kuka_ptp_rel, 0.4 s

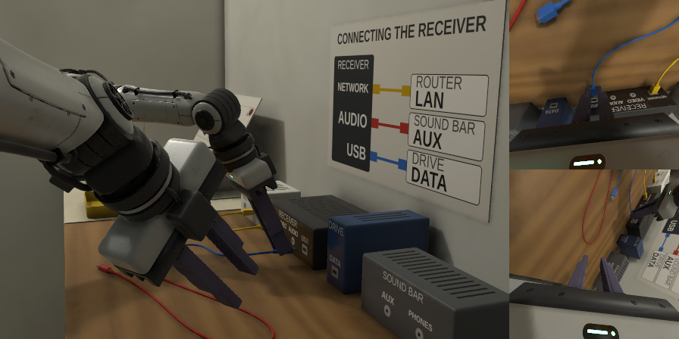R joints 104 69 -118 135 -132 41 -38, 469 -171 113, 59 38 -71, 60 38 70, 30. L joints 76 26 -83 78 57 -73 55, 644 141 41, 44 0 -90, 0 100 0, 15. Torso joints 308. Camera 302 -718 338, 32 93 -18, 95 -32 0

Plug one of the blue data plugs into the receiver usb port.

L: PTP_REL {A1 0.09, A2 -1.13, A3 0.08, A4 -1.72, A5 0.08, A6 0.23, A7 -0.57}
L: GRIP(0.0)
